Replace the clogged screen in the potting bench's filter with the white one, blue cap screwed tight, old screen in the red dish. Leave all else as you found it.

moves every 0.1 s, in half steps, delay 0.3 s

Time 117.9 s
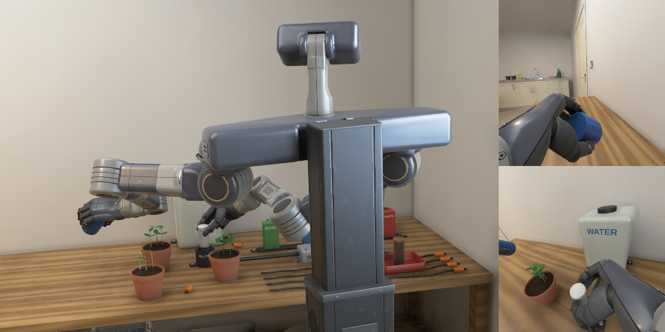C513 R456664763433570476466500594027t515524624i524565625m506566625r490543556l478542551e520632676 L376648752450566556586545523047t515483624i521422625m504421626r487429621l472427609e411595660

hold
hold
hold
R502500498500504500500t501508498i500496499m499495498 L528488503496496494500
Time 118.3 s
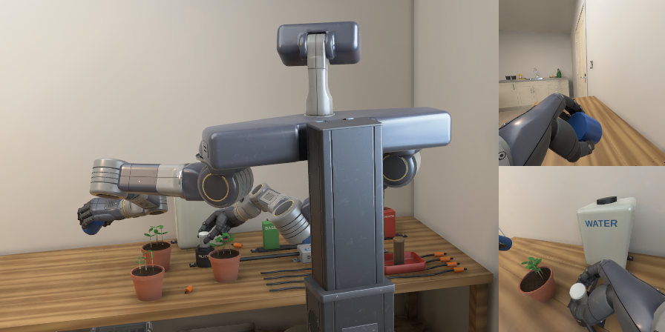C513 R456669764432569476466500594027t515524624i524565625m506566625r490543556l478542551e521633676 L376648752450566556586545523047t515483624i521422625m504421626r487429621l472427609e411595660

R502500498500508500500t499500500i499500500m500499500e498500498 L556476508491490486500e511484528
R504498498500508500500t500499500i500502500m500502500e498500492 L580468511487486479500e518478543
R508494498t500498500i500503500m500503500e498500494 L595466516485486475500e526480553
R522480505t500497500i500504500m500504500e498496502 L599470516483484471500e531486559
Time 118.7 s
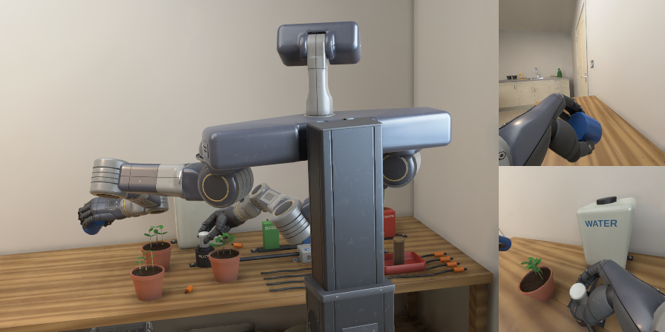C513 R456669764432570477467500595027t515523624i524565625m506566625r490543556l478542551e521633676 L379647753451568555587544523047t515483624i521422625m504421626r487429621l472427609e411595661

R540462512t500493500i500510500m500509500r500499502l500499501e498492506 L597474516483484471500e537490564
R560448511502502500500t500485500i500517500m500517500r501497503l500500503e498494504 L599480516483484473500e543494566
R576446505500504500500t500479500i500523500m500522500r500498506l500499504e498496498 L599482516483484473500e549498566
R585462488500506500500t500481500i500521500m500520500r500499504l501497504e501506486 L597486516483484473500e553502564
